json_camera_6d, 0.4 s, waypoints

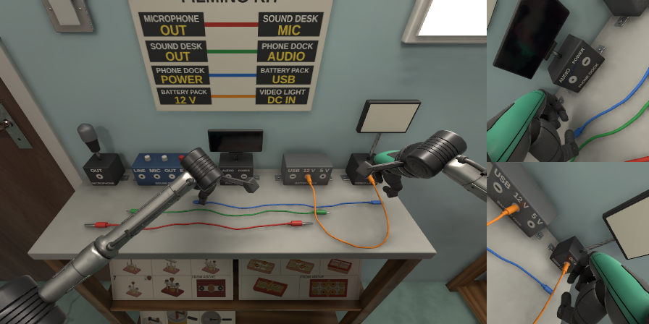R 355 64 583, 28 73 62, 0 -65 76, 6, tips 17 31 107, 18 62 108, 7 43 74, -10 40 66, -21 39 60. L -106 90 625, -28 72 64, -9 64 -76, 6, tips 18 -32 107, 18 -63 108, 6 -43 74, -10 -40 66, -22 -39 60. Base. Head 0 34. Camera 497, 0 -78 -63
{"right": {"position": [0.355, 0.064, 0.583], "rotation": [-0.960, 0.216, 0.180, -0.004, -0.650, 0.760], "gripper": 0.006, "thumb": [0.017, 0.031, 0.107], "index": [0.018, 0.062, 0.108], "middle": [0.007, 0.043, 0.074], "ring": [-0.010, 0.040, 0.066], "little": [-0.021, 0.039, 0.060]}, "left": {"position": [-0.106, 0.090, 0.625], "rotation": [0.956, 0.268, 0.117, -0.087, 0.642, -0.762], "gripper": 0.006, "thumb": [0.018, -0.032, 0.107], "index": [0.018, -0.063, 0.108], "middle": [0.006, -0.043, 0.074], "ring": [-0.010, -0.040, 0.066], "little": [-0.022, -0.039, 0.060]}, "base": [0.000, 0.000, 0.000], "head": [0.001, 0.593]}

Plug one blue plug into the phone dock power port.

{"right": {"position": [0.355, 0.064, 0.583], "rotation": [-0.960, 0.216, 0.180, -0.004, -0.650, 0.760], "gripper": 0.007, "thumb": [0.017, 0.031, 0.107], "index": [0.018, 0.062, 0.108], "middle": [0.006, 0.044, 0.073], "ring": [-0.010, 0.040, 0.066], "little": [-0.021, 0.039, 0.059]}, "left": {"position": [-0.104, 0.117, 0.647], "rotation": [0.957, 0.267, 0.117, -0.087, 0.642, -0.761], "gripper": 0.006, "thumb": [0.018, -0.032, 0.107], "index": [0.018, -0.062, 0.108], "middle": [0.006, -0.043, 0.075], "ring": [-0.010, -0.040, 0.066], "little": [-0.021, -0.039, 0.060]}, "base": [0.000, 0.000, 0.000], "head": [0.001, 0.591]}
